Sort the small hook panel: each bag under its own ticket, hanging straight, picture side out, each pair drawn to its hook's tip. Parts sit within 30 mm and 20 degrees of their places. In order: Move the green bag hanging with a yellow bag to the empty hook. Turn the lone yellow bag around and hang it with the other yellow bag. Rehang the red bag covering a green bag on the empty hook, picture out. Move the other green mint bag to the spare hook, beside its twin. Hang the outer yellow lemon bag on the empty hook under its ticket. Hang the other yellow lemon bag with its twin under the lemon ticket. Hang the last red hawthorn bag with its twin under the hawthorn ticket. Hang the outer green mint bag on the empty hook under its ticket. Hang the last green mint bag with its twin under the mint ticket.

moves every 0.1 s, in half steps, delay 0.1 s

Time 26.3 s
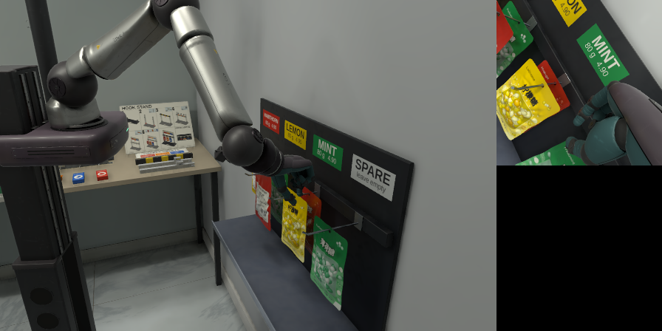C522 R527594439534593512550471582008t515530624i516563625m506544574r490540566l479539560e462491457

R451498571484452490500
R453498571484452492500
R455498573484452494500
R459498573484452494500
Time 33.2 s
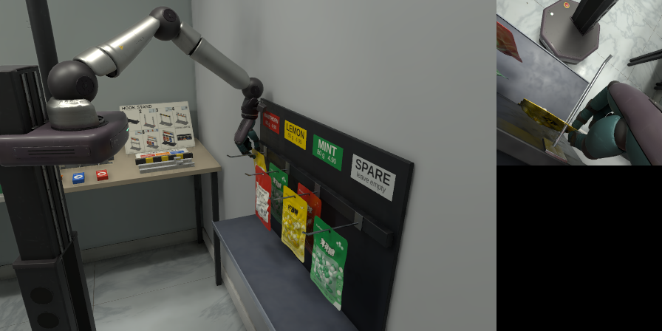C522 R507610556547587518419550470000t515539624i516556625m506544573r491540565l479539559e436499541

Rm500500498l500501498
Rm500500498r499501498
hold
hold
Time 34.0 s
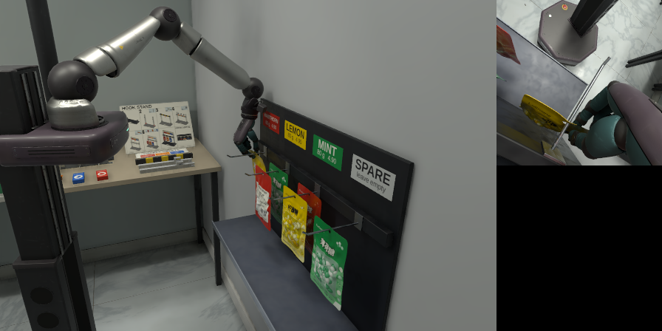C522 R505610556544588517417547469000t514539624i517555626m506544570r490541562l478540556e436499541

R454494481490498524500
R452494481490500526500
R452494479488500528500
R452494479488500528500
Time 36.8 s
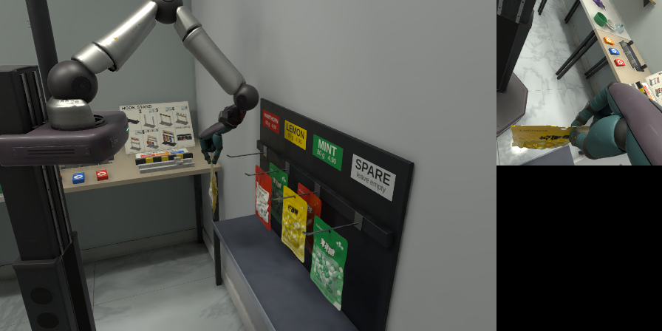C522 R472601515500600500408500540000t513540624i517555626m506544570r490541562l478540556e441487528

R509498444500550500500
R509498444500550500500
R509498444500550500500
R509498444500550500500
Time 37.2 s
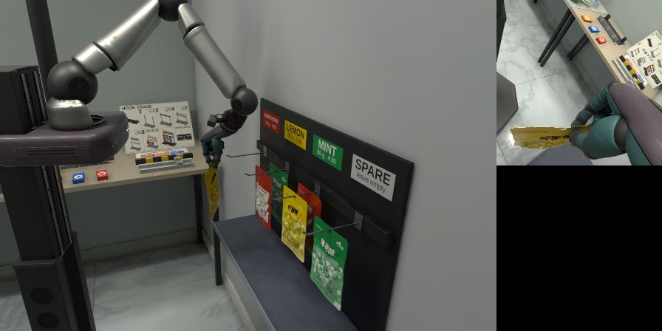C522 R474601507500600500423500564000t513540624i517555626m506544570r490541562l478540556e446485521

R511498444500550500500
R511500444500550500500
R511500444500550500500
R513500444500550500500
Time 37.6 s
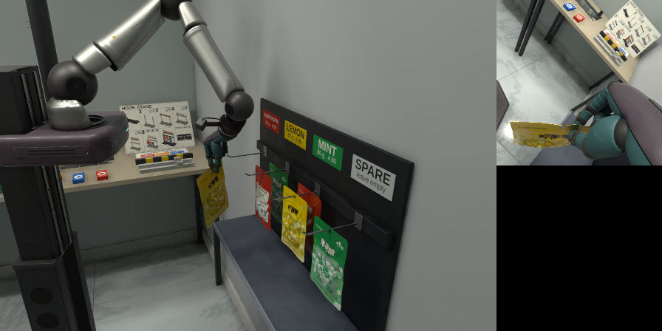C522 R476601498500600500444500583000t515540624i517555626m506544570r490541562l478540556e450485515

R515498446500550498500
R517498446500550498500
R519498448500550498500
R521498448500550500500
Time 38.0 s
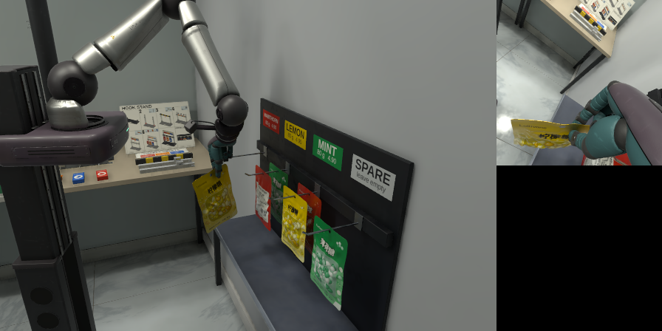C522 R478602490500600500469500595000t515540624i517555626m506544570r490541562l478540556e453484509

R523498450500550500500
R523498450500552500500
R525498450500552500500
R525500450500550500500
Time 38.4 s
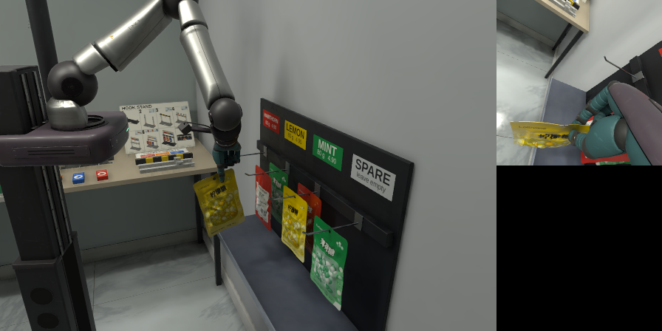C522 R483601481500600500500500600000t515540624i517555626m506544570r490541562l478540556e456484502

R525500450500550500500
R525500452500550500500
R525498452500550498500
R525498452500550498500
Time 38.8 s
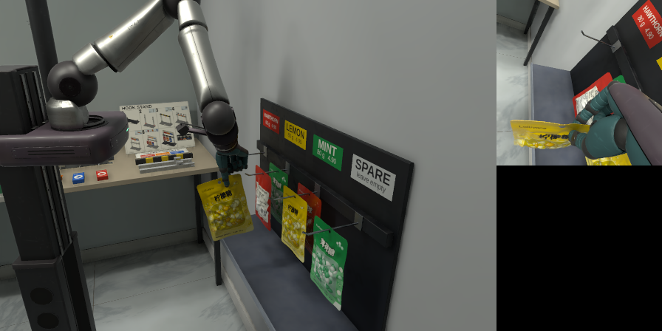C522 R487602473500600500528500596000t515540624i517555626m506544570r490541562l478540556e458485497

R525498452500550498500e510506482
R525498450500550500500
R527498450500550500500
R529498450500550500500
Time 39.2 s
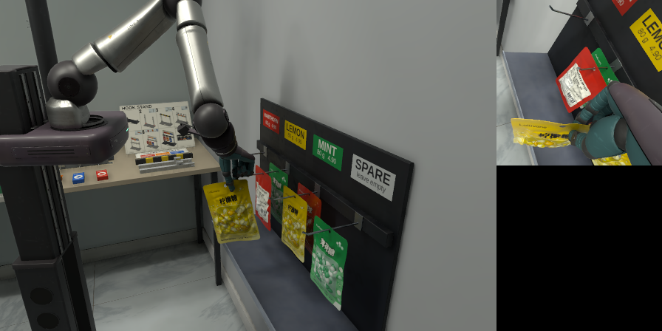C522 R492602465500600500553500585000t515540624i517555626m506544570r490541562l478540556e459485495

R531498450500550500500
R533498449500550500500
R535500451500546498500
R537500451500544498500
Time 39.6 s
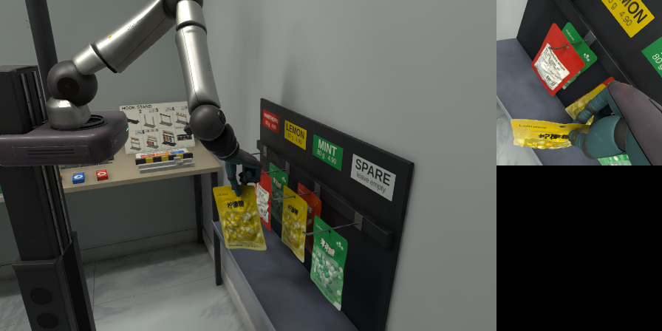C522 R497602458500600501572500569000t515540624i517555626m506544570r490541562l478540556e460486493

R537500451500542498500
R537500453500542500500
R535500455500538500500
R533498461500534500500
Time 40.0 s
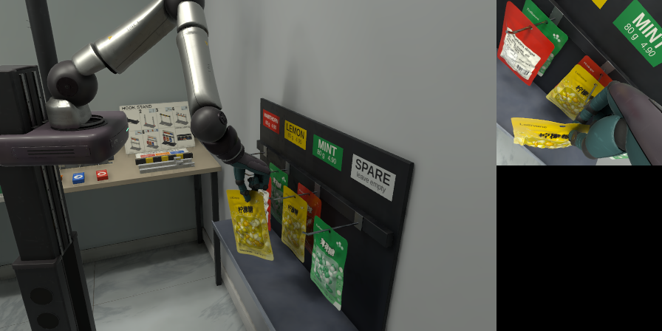C522 R504602450500600501588500548000t515540624i517555626m506544570r490541562l478540556e461487490

R526498470500526500500
R518498478500518500500
R510498486
hold
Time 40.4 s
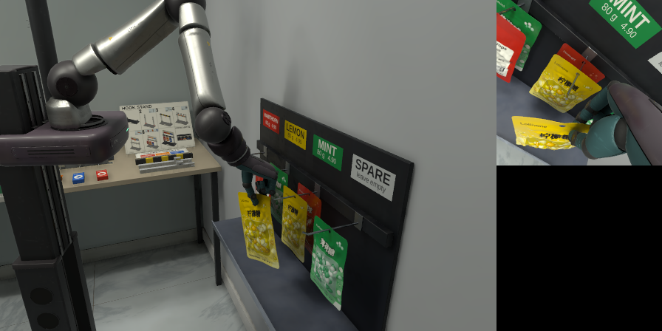C522 R507602446500600501593500538000t515540624i517555626m506544570r490541562l478540556e462488489

R500498498498502498500
Re502506508
hold
R498498500500500500500
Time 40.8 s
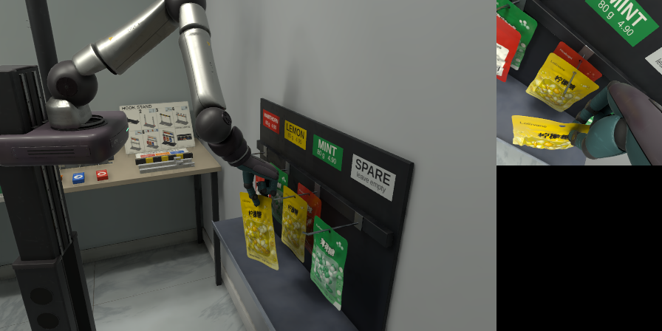C522 R508602446501600500593499536000t515540624i516556626m506544570r490541562l478540556e462488490

hold
hold
hold
hold
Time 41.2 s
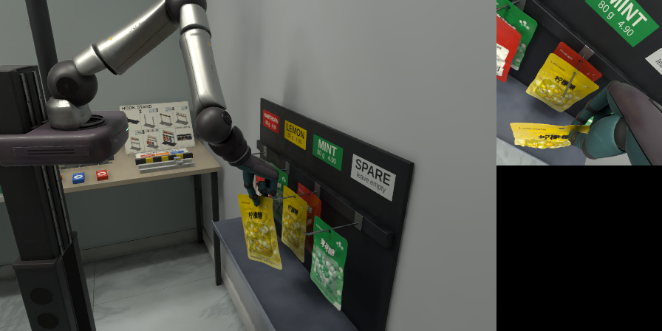C522 R508602446500600500593500536000t515540624i516556626m506544570r490541562l478540556e462488490

hold
R496500500
hold
hold
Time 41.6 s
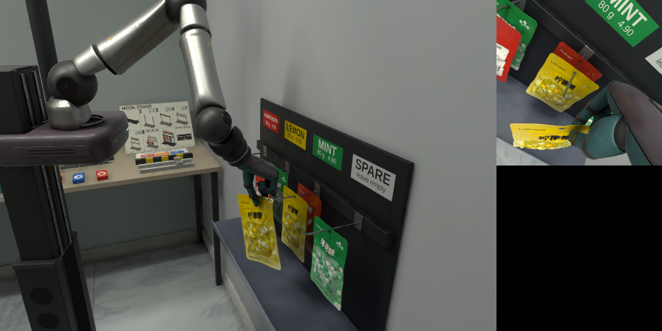C522 R508602446500600500593500536000t514540624i517555626m506544570r490541562l478540556e462488490

hold
hold
R498498500
hold
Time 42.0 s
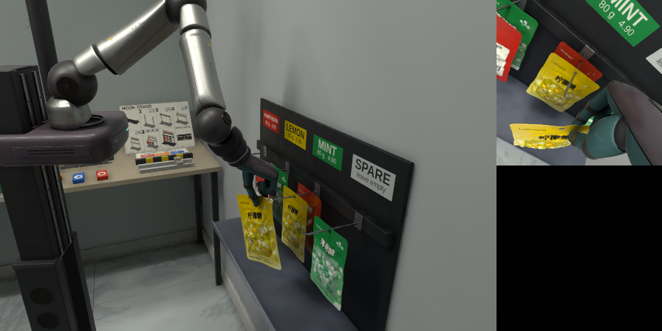C522 R508602446500600500593500536000t514540624i517555626m506544570r490541562l478540556e462488490

hold
hold
hold
hold
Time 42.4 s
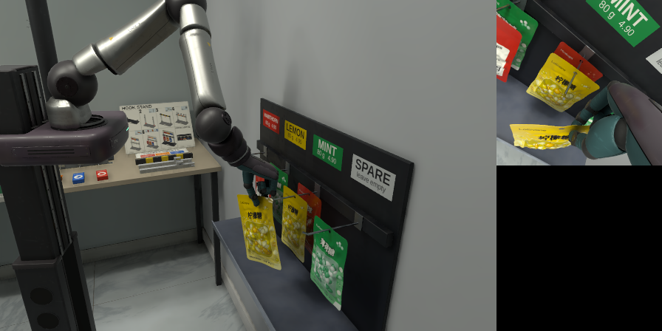C522 R508602446500600500593500536000t514540624i517555626m506544570r490541562l478540556e462488490

hold
R504500506500504500500
R514502514500510500500
R526504526500516500500
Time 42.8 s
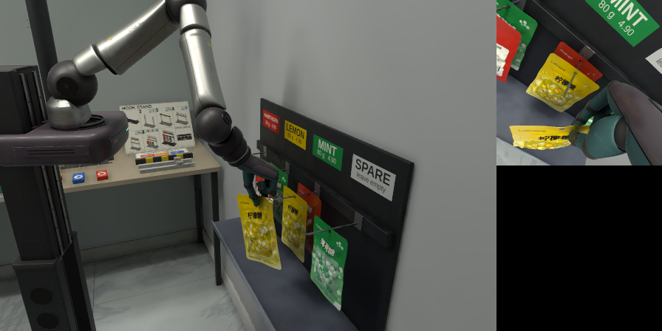C522 R509602447500600500594500535000t514540624i517555626m506544570r490541562l478540556e462488491

R535504533500520500500
R537506535500520500500
R534506529500518500500
R528508520
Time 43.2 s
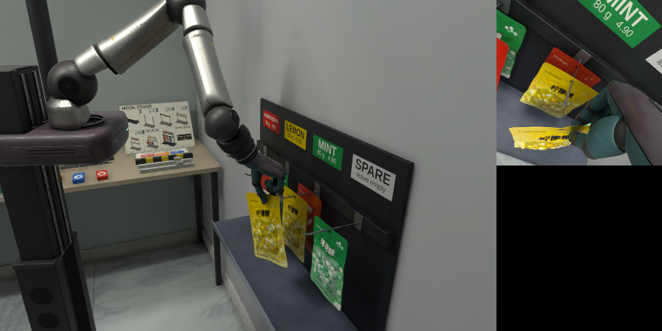C522 R514603451500600500597500526000t514540624i517555626m506544570r490541562l478540556e461488495

R522510512
R518512506
R516514504
R518514504
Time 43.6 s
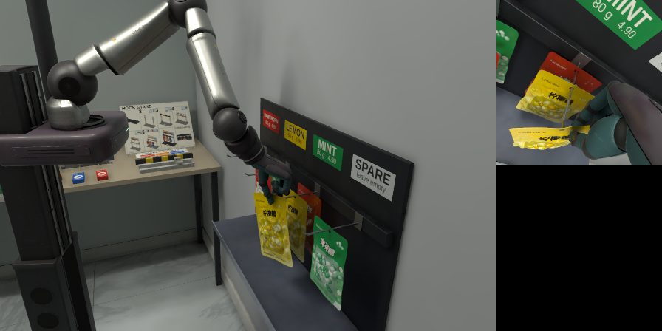C522 R518605453500600500597500522000t514540624i517555626m506544570r490541562l478540556e462491497

R518516506
R520514508
R522510510
hold
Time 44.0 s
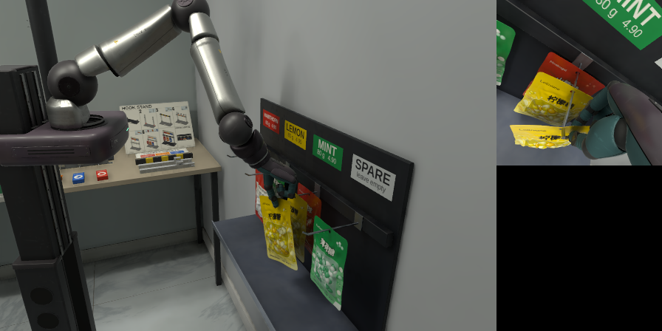C522 R522608455500600500597500522000t514540624i517555626m506544570r490541562l478540556e464493497

R508502504
hold
hold
hold
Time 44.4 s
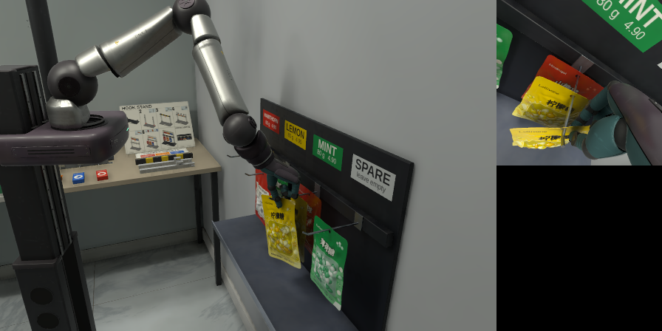C522 R523608455500600500597500522000t514540624i517555626m506544570r490541562l478540556e464494497

hold
hold
hold
hold
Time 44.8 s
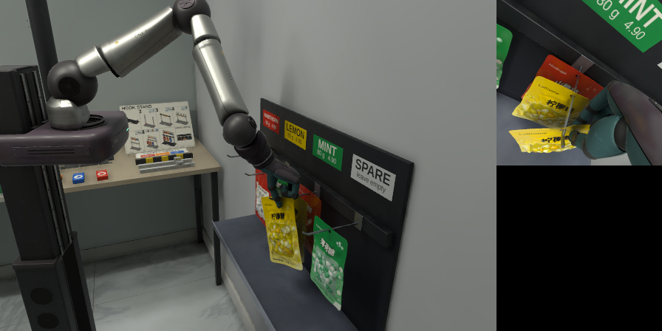C522 R523608455500600500597500522000t514540624i517555626m506544570r490541562l478540556e464494497

hold
hold
hold
hold
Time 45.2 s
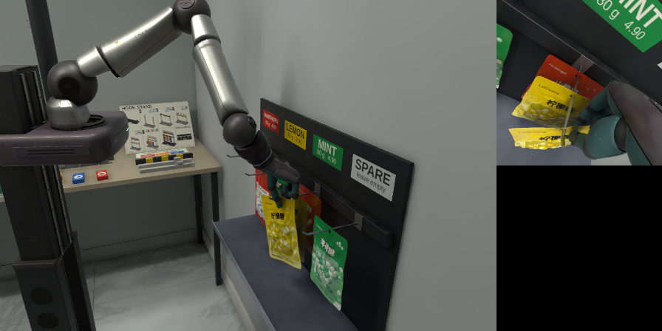C522 R523608455500600500597500522000t514540624i517556626m506544570r490541562l478540556e464494497

R496502496500506500500
R494506494500510500500
R494508494500512500500t501500500i500498499m500500501r500500501
R494506494500510500500t501496500i499502499m500500503r500500502l501499502
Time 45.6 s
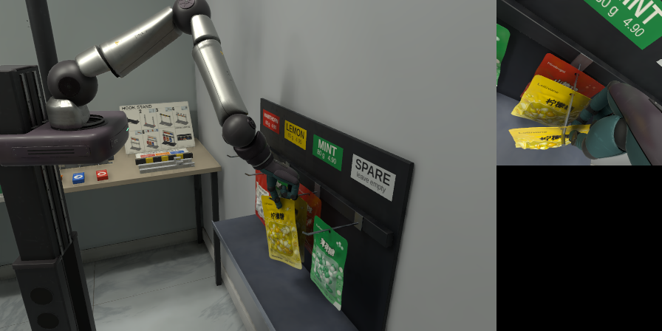C522 R523609455500600500598500519000t514540624i517555626m506544570r490541562l478540556e464494497

R496502496500508500500t501494501i499505500m500500504l501499503
Rm500500502r500500502
R498498498t500497500m500500502r500500502
Rt500498500
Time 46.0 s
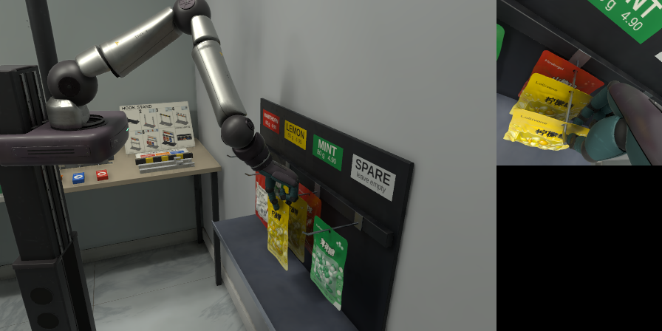C522 R522610454500600500599500515002t515535625i516559626m506544573r490541565l479539559e464494497

hold
R498496498
R498494498e498502506
R498488498t500497500i499503500
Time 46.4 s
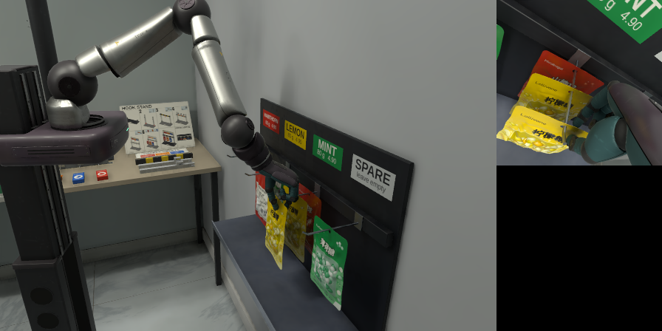C522 R522609454500600500599500515003t515533624i516560626m506544575r490541566l479539559e464494498

R498472500
R496456498500498498500i500503500
R494448498502494492500
R492448496504488484500
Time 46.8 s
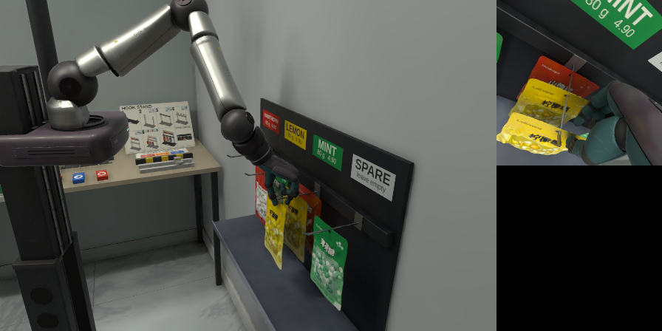C522 R522604454501600500599499516008t515531624i515563626m506544575r490541566l479539559e461490498

R490454494506480476500
R488462494508474468500
R486468496509468466500
R484472500507464466500e513506462
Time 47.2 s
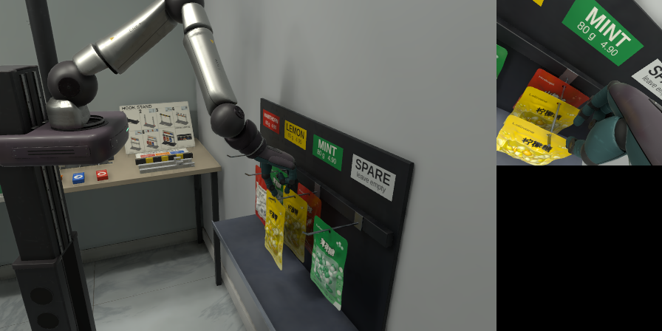C522 R521598454515599505595484528008t515531624i516563626m506544575r490541566l479539559e460487493

R484478508502460470500
R482486516496456476500
R482492524492454482500
R482496528490452484500
